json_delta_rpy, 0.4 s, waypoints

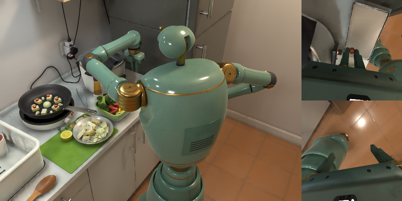R 182 -321 711, 0 0 -100, 0 -100 0, 110. L 497 52 1019, 4 -6 -100, -85 -53 0, 16. Base. Camera -798 551 1869, 71 -33 -61, -41 -91 1

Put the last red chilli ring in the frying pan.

{"right": {"position": {"x": -0.1, "y": 0.0, "z": 0.1}, "rotation": {"roll": -0.1, "pitch": 0.0, "yaw": 0.0}}, "left": {"position": {"x": -45.8, "y": 134.4, "z": 50.1}, "rotation": {"roll": 0.3, "pitch": 0.7, "yaw": 0.0}, "grip": 0.11}, "base": {"forward": 0.0, "left": 0.1, "turn_left": 0.0}}
